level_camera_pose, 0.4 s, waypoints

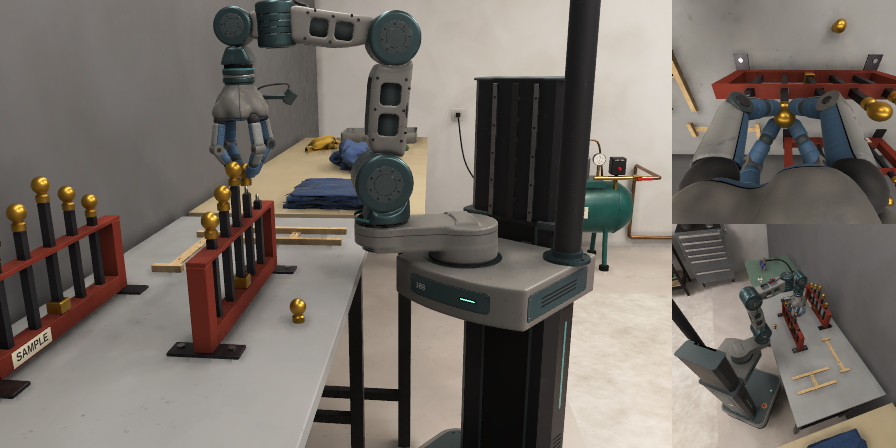R -182 197 1182, 0 100 0, -80 0 -60, 21, tips 0 -20 156, 21 0 156, 0 21 157, -19 0 157. Base. Camera 452, -1 26 97, 100 3 0
R455549546500600500420500440021t500500500i500500500m500500500r500500500 B500500500

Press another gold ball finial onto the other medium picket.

R455551546500600500420500440007t500527483i463502474m501459469r540502470
